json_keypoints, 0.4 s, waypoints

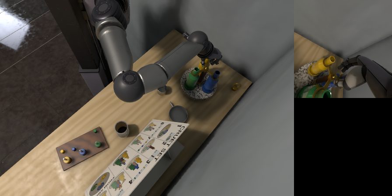R 462 -211 189, 2 -3 -100, 96 28 1, 27, tips 12 19 105, 20 59 105, 5 60 106, -8 34 55. Base. Camera 188 -687 873, 1 42 -91, 100 -2 0
{"arm": {"points": [460.3, -207.8, 309.0, 439.4, -218.1, 188.9, 484.9, -204.8, 189.2], "thumb": [12.0, 19.3, 104.6], "index": [20.5, 59.0, 105.1], "middle": [5.0, 59.7, 105.5], "ring": [-8.2, 33.9, 55.3]}, "base": [0.0, 0.0, 0.000]}

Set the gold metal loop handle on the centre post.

{"arm": {"points": [462.2, -206.6, 322.0, 441.5, -216.6, 201.9, 486.6, -203.6, 202.2], "thumb": [12.6, 18.2, 104.6], "index": [20.0, 60.0, 105.1], "middle": [5.0, 59.6, 105.5], "ring": [-8.2, 33.9, 54.7]}, "base": [0.1, 0.1, 0.000]}
